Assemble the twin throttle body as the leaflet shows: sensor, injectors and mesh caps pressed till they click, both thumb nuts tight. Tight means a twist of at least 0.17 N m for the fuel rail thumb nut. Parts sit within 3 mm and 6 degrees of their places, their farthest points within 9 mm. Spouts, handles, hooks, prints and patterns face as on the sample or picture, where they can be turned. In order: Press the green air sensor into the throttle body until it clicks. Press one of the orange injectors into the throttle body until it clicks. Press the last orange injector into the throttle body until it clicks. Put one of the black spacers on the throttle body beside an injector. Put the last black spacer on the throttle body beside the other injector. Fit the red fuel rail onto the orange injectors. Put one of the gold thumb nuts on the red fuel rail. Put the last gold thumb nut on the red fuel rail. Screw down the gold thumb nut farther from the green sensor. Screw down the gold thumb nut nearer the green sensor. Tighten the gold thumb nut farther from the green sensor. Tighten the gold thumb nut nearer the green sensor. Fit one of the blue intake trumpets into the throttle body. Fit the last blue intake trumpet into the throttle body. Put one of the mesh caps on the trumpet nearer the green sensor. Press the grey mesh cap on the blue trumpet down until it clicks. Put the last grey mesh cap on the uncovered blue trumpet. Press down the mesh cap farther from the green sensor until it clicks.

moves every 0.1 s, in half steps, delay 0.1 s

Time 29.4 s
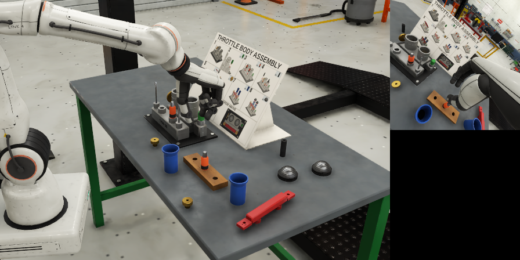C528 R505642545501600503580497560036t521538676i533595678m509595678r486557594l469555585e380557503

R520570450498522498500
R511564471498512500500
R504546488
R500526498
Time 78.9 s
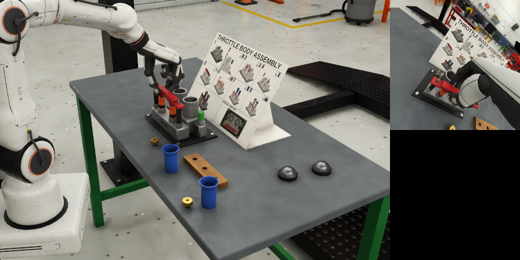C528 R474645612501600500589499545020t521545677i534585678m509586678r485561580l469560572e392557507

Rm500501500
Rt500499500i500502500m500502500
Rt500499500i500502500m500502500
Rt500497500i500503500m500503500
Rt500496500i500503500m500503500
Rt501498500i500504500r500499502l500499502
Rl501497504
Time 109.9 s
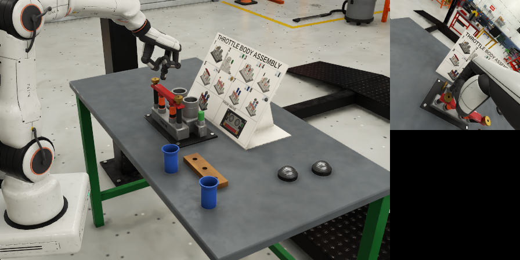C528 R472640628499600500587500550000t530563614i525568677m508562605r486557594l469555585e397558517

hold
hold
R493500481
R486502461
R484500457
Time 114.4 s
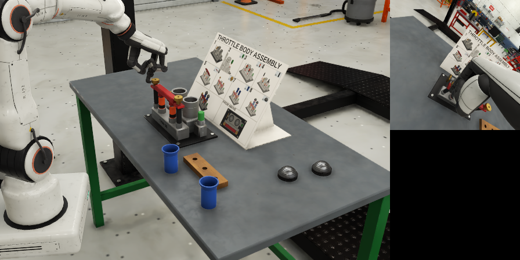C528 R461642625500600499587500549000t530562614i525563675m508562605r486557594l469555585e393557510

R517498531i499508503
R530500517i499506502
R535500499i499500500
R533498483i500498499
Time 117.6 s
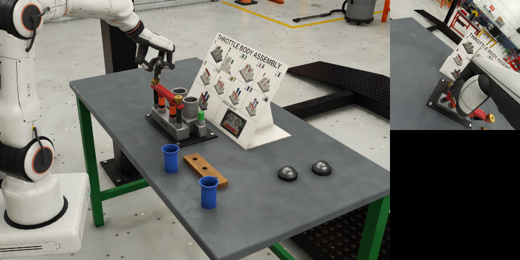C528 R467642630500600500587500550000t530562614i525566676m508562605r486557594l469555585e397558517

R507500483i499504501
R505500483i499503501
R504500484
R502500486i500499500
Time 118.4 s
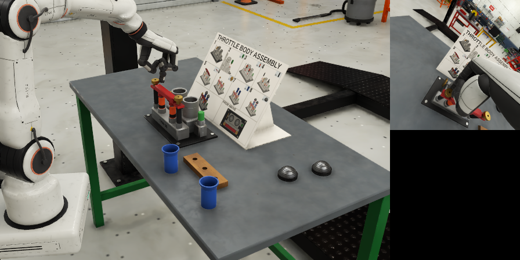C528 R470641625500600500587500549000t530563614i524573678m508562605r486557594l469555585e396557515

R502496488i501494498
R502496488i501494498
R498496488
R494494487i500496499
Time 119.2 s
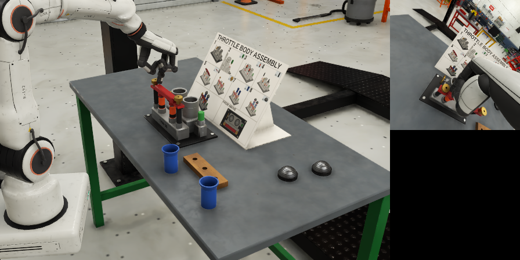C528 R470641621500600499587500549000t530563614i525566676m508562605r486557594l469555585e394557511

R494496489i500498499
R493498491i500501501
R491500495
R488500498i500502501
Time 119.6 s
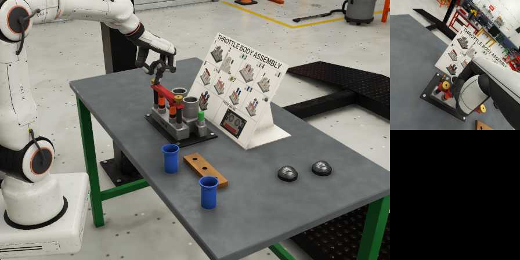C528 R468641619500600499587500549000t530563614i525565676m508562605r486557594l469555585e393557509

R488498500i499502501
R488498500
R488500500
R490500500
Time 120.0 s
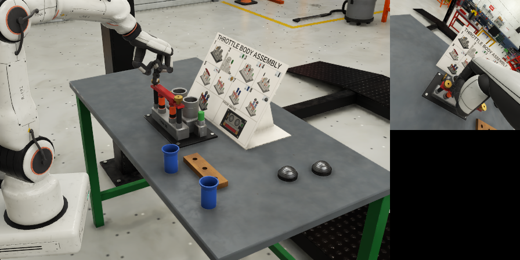C528 R466641619500600499587500549000t530563614i525567677m508562605r486557594l469555585e392557508

R490500500
R491502505i500502501
R491502509
R492504511i499504501
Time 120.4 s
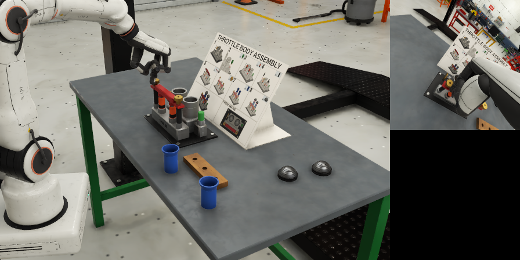C528 R464641619500600499587500549000t530563614i525564676m508562605r486557594l469555585e392557508

R492504511
R495504509i499505502
R495506509i499506502
R496506510i499506502
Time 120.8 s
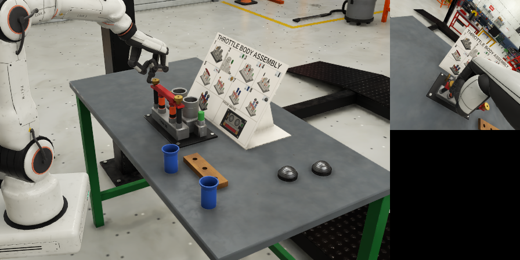C528 R462641622500600499587500549000t530563614i525562675m508562605r486557594l469555585e392557509

R496504510i498510503
R499502508i499508503
R499502508
R498504510i498510503
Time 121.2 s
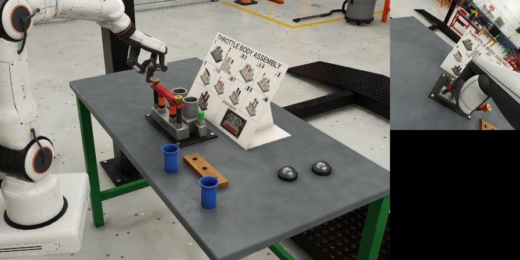C528 R461641624500600499587500549000t530562614i525564675m508562605r486557594l469555585e393557511

R498504510i498511504
R501504508i498510503
R505504509
R509502507i498511503
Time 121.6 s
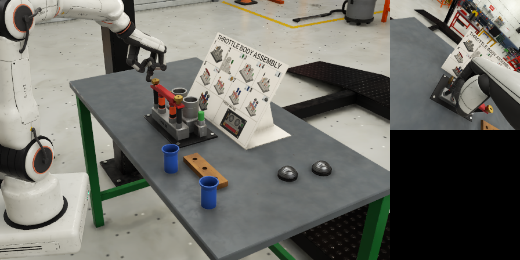C528 R460641627500600499587500549000t530563614i525567676m508562605r486557594l469555585e394557512

R509502507
R507502507
R507500507
R507498507
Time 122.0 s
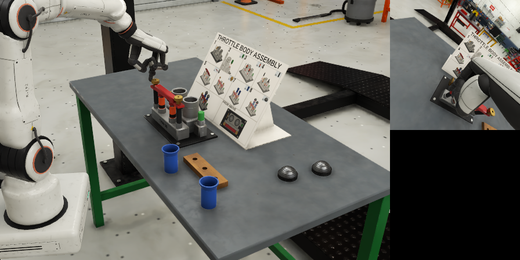C528 R461642629500600499587501549000t530563614i524571678m508562605r486557594l469555585e395557515

R509498505i499505501
R510498502i500498499
R510498498i501496499
R511498496i500498499
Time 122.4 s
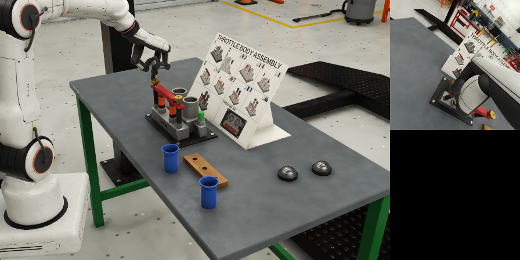C528 R464642630500600499587501549000t530563614i524568677m508562605r486557594l469555585e396557516

R512498498
R512498498
R513498496i499504502
R509500493i499505502
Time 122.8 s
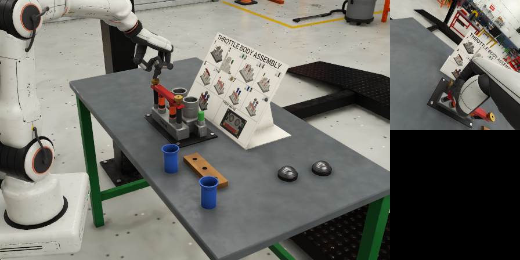C528 R466642630500600499587500550000t530563614i524568676m508562605r486557594l469555585e396558517

R508500489
R508500487i500499500
R506498489i501496499
R506498489i501495498
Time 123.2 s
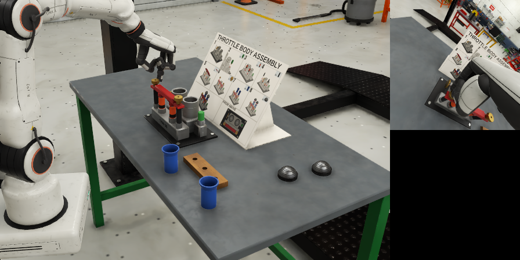C528 R468642628500600499587500549000t530563614i524573678m508562605r486557594l469555585e396558517

R506498489i501494498
R506498487i501493498
R502498484i500495498
R500496484i501494498
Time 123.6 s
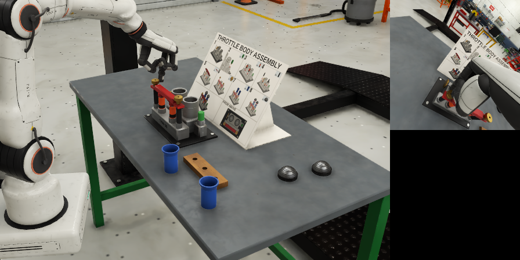C528 R470642627500600499587500549000t530563614i524571678m508562605r486557594l469555585e396557516

R500494486i501492497
R500496486i501493498
R500496488i501492498
R500496488i501494498
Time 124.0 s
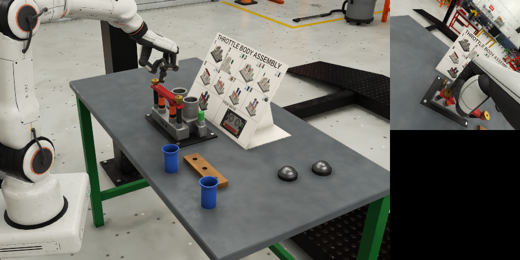C528 R471641624500600500587500549000t530563614i524570678m508562605r486557594l469555585e395557514

R498496488i501492497
R496496487
R492496487
R490498488
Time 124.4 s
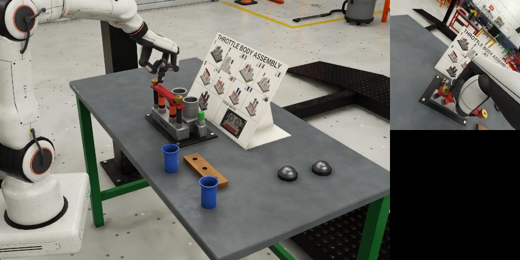C528 R471641622500600500587500549000t530562614i525565676m508562605r486557594l469555585e395557512

R492500489i500497499
R494498489
R494496489i500498499
R494498489i500501500
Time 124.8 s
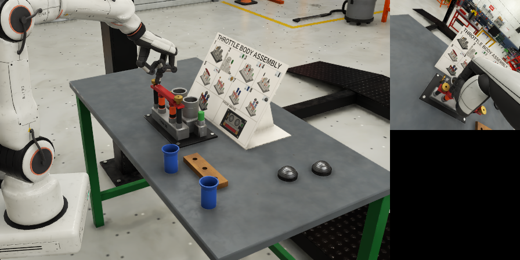C528 R469640619500600500587500549000t530562614i525562675m508562605r486557594l469555585e393557510

R491500493i499505502
R490500498
R490498500
R488498500
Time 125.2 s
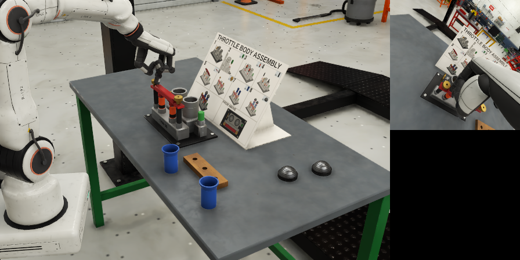C528 R467641619500600499587500549000t530563614i524567677m508562605r486557594l469555585e393557509

R488498500
R488500498
R488500500
R489500504
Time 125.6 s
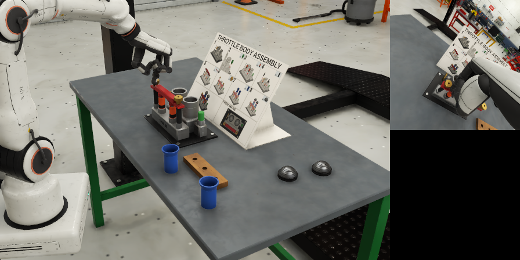C528 R465641619500600499587500549000t530563614i524568677m508562605r486557594l469555585e392557508

R493502507i500501500
R490504511
R500498498i500501500
Ri499504502
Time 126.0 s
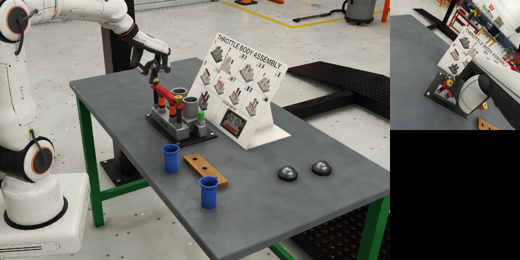C528 R464641620500600499587500549000t530563614i525565675m508562605r486557594l469555585e392557508

R503500496i499505502
hold
Ri500503501
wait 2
R499498496
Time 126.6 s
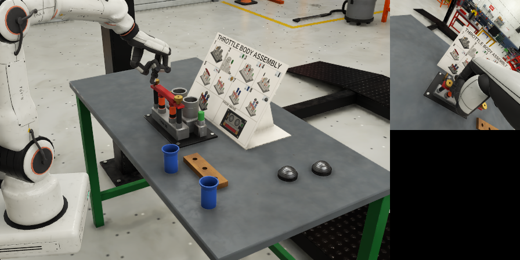C528 R464641619500600499587500549000t530563614i525567676m508562605r486557594l469555585e392557508

R497494491
R499480492i499502500
R506466489i500499500
R527462472i500498500
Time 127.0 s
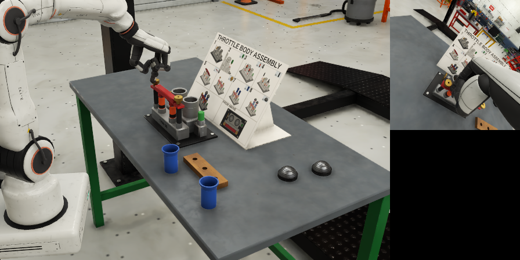C528 R464638618500600499587500549000t530563614i524569677m508562605r486557594l469555585e391557507

R550470449i500497499
R567482434i500499500
R572494428
R572500428500500500500
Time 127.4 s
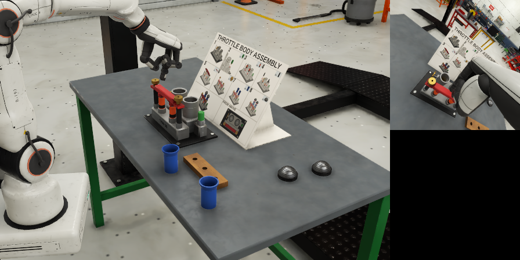C528 R478633605499600500587501550000t530563614i524568677m508562605r486557594l469555585e389557503

R572506430500500500500
R567516434
R555526444
R532532466
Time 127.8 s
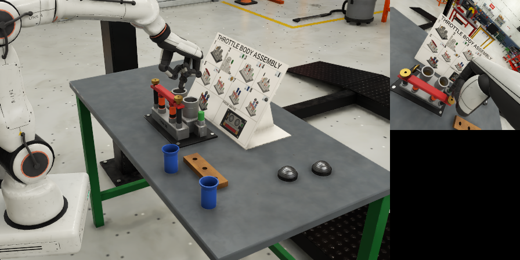C528 R491635592499600500587501550000t530563614i524568677m508562605r486557594l469555585e389557503

R512532486
R501518496
hold
hold
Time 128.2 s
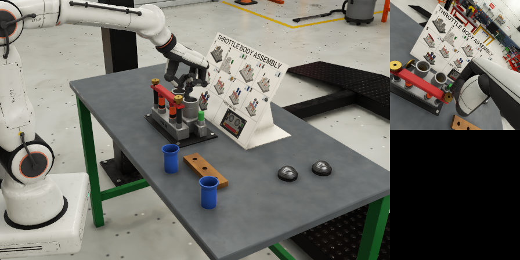C528 R494641589499600500587501550000t530563614i524568677m508562605r486557594l469555585e390557504

hold
R493502481
R486504461500502500500
R482500457
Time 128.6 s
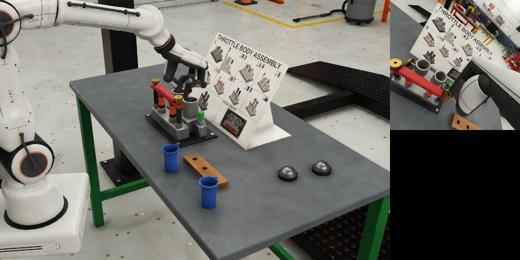C528 R493641587499600500587501549000t530563614i524568677m508562605r486557594l469555585e389557503

R480500462
R471500479i500498499
R466500497
R468498513i500498499
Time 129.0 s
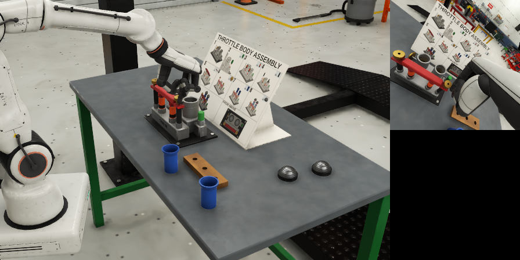C528 R488641581500600500587500549000t530563614i524568677m508562605r486557594l469555585e382557498

R473498528
R480496537i500500501
R488494539
R500496536i499503502
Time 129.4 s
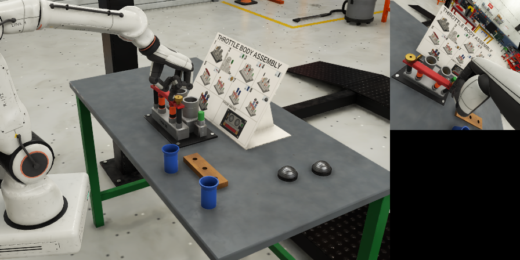C528 R483641586499600500587501549000t530563614i525563675m508562605r486557594l469555585e381557497

R515496533i499506502
R527498518i499505502
R535502499i499503501
R533502483
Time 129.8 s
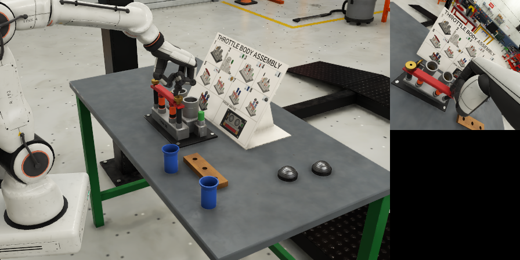C528 R487641592499600499587501549000t530563614i524569677m508562605r486557594l469555585e386557501

R527504472
R518504462
R508502459i500498499
R496500461i501496499
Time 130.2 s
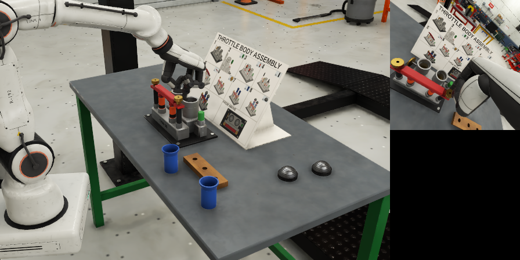C528 R492641587499600500587501549000t530563614i524570678m508562605r486557594l469555585e387557502

R483500465
R469500479
R462500494
R466498513
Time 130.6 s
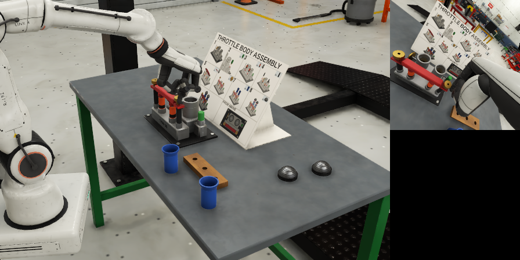C528 R488641581500600500587500549000t530563614i525567677m508562605r486557594l469555585e382557499

R471498528
R480496537i499504501
R488492539
R502492537
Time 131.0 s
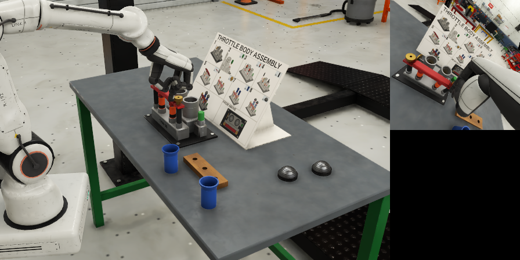C528 R482641586499600500587501549000t530562614i525563675m508562605r486557594l469555585e381557497

R515494533
R527500518
R534502501
R531502483i500502501
